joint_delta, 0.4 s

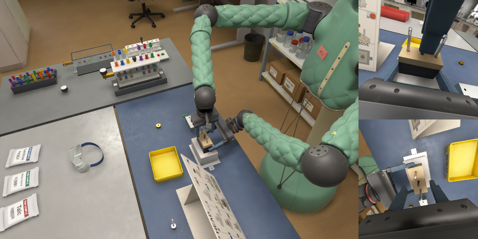R joints 96 19 -102 95 94 -80 -19, 768 87 971, 0 0 -100, 100 8 0, 57. L joints 92 32 -124 122 4 -88 120, 754 84 894, 93 7 -36, 8 -100 0, 87. Torso joints 678. Camera 1017 800 1863, -13 -67 -73, -96 26 -6

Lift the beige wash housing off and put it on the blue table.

R478497485495477522502500 L502501501502501501499491 T497
